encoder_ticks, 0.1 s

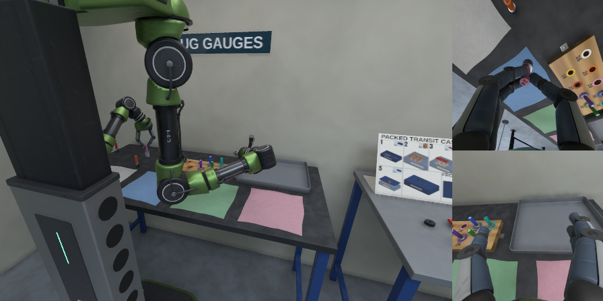R joints 57 -9 116 78 -107 27, 457 -399 180, 93 7 -37, 8 -100 0, 126, tips 0 -75 146, 12 74 147, -12 74 147. L joints 2 -1 130 27 -98 146, 454 182 164, -1 0 -100, 73 -69 -1, 3, tips 0 10 145, 12 -9 146, -12 -11 147. Torso joints 696. Base. Camera -465 -545 577, 89 26 -38, 28 -96 1
2694,1944,3364,2930,832,2354,126,0,-75,146,12,74,147,-12,74,147,2065,2039,3525,2356,935,3714,3,0,10,145,12,-9,146,-12,-11,147,696,0,0,2048

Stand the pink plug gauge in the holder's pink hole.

2694,1944,3364,2930,831,2353,126,0,-75,146,12,74,147,-12,74,147,1984,2100,3453,2360,951,3708,0,0,2,141,12,-3,144,-12,-1,142,696,0,0,2048
